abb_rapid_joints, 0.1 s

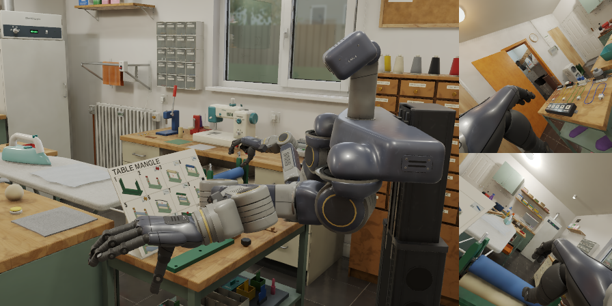R joints 71 44 8 79 48 -68 -45, 384 -722 210, 54 -31 -78, 68 -38 62, 56, tips 15 11 125, 23 82 126, 7 82 125, -10 40 66, -22 39 60. L joints -21 82 77 127 -18 -90 -74, 462 422 280, 55 20 -81, -76 -28 -59, 96, tips 15 12 123, 21 -106 124, 4 -106 125, -13 -107 122, -28 -104 102. Torso joints 553. Base. Camera 223 1099 644, 10 -97 -22, -99 -11 3
T_ROB_R: MoveAbsJ [70.7,43.7,8.4,79.3,47.6,-67.8,-45.3], vmax, fine, tool0;
T_ROB_R: g_MoveTo 56.2;
T_ROB_R: Set_thumb [14.8,11.1,124.6];
T_ROB_R: Set_index [23.4,82.3,125.6];
T_ROB_R: Set_middle [6.7,82.4,125.2];
T_ROB_R: Set_ring [-9.9,39.7,65.6];
T_ROB_R: Set_little [-21.5,39.2,59.7];
T_ROB_L: MoveAbsJ [-20.9,81.5,77.3,127.2,-18.4,-89.9,-74.2], vmax, fine, tool0;
T_ROB_L: g_MoveTo 96.0;
T_ROB_L: Set_thumb [15.0,12.0,123.1];
T_ROB_L: Set_index [21.1,-105.7,124.2];
T_ROB_L: Set_middle [4.0,-106.2,125.3];
T_ROB_L: Set_ring [-12.5,-106.9,121.5];
T_ROB_L: Set_little [-28.1,-104.4,102.2];
Set_torso [553.1];
Set_base [0.0,0.0,0.0];

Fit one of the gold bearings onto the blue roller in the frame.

T_ROB_R: MoveAbsJ [70.9,44.0,8.6,78.3,48.0,-67.6,-45.9], vmax, fine, tool0;
T_ROB_R: Set_thumb [14.8,11.2,124.6];
T_ROB_R: Set_index [23.4,82.4,125.7];
T_ROB_R: Set_ring [-9.9,39.6,65.5];
T_ROB_R: Set_little [-20.8,39.1,59.3];
T_ROB_L: MoveAbsJ [-21.8,81.6,76.8,128.0,-18.8,-89.8,-74.0], vmax, fine, tool0;
Set_base [-6.4,-25.9,-2.1];
